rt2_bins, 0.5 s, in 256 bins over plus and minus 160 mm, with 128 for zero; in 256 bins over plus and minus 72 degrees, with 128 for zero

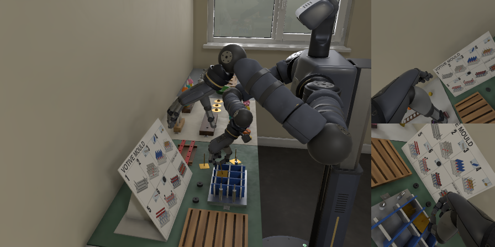R 384 104 113, -7 -14 -99, 95 30 -11, 0, tips 17 37 106, 19 52 108, 7 44 64, -10 42 57, -22 41 52. L 450 400 426, 0 0 -100, -100 0 0, 96, tips 15 12 123, 21 -106 124, 4 -106 125, -13 -107 122, -28 -104 102. Base. Camera 319 1250 813, 16 -90 -41, -98 -17 -1

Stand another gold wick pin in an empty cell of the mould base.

0 122 123 106 138 118 127 255 128 128 128 128 128 128 128 128 128 128 128 128 128 128 128 128 128 128 128 128 128 0 128 128 128 128 128 128 128 128 128 128 128 128 128 128 128 128 128 128
